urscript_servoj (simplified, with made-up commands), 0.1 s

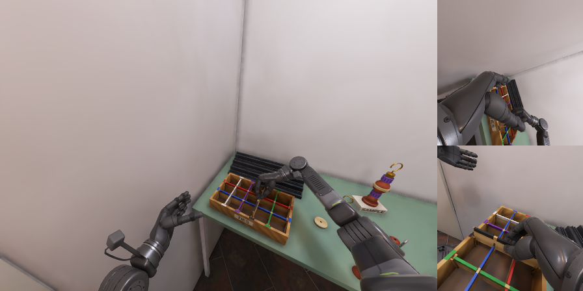R joints 33 49 -16 64 102 -86 -48, 463 -367 941, -21 42 -88, 69 70 17, 0, tips 16 39 124, 24 54 125, 4 51 124, -11 43 57, -21 38 54. L joints -4 0 -24 130 25 -43 86, 391 -47 1099, 24 -96 13, -94 -20 26, 96, tips 15 12 123, 21 -106 124, 4 -106 125, -13 -107 122, -28 -104 102. Torso joints 371. Base. Camera 76 -30 1489, 82 -28 -50, -32 -95 0
right: servoj([0.5783, 0.8503, -0.2776, 1.1223, 1.7750, -1.4973, -0.8392])
right: rq_move(255)
right: set_thumb([0.016, 0.039, 0.124])
right: set_index([0.024, 0.054, 0.125])
right: set_middle([0.004, 0.051, 0.124])
right: set_ring([-0.011, 0.043, 0.057])
right: set_little([-0.021, 0.038, 0.054])
left: servoj([-0.0652, 0.0013, -0.4119, 2.2678, 0.4362, -0.7492, 1.4931])
left: rq_move(0)
left: set_thumb([0.015, 0.012, 0.123])
left: set_index([0.021, -0.106, 0.124])
left: set_middle([0.004, -0.106, 0.125])
left: set_ring([-0.013, -0.107, 0.122])
left: set_little([-0.028, -0.104, 0.102])
set_torso([0.371])
set_base([0.000, 0.000, 0.0000])

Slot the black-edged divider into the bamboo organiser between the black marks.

right: servoj([0.5700, 0.8437, -0.2777, 1.1120, 1.7695, -1.4882, -0.8541])
right: set_thumb([0.018, 0.067, 0.111])
right: set_index([0.021, 0.044, 0.121])
right: set_middle([0.005, 0.039, 0.117])
right: set_ring([-0.011, 0.043, 0.056])
right: set_little([-0.020, 0.038, 0.055])
left: servoj([-0.0639, -0.0012, -0.4130, 2.2659, 0.4337, -0.7502, 1.4930])
set_base([0.000, 0.000, 0.0001])
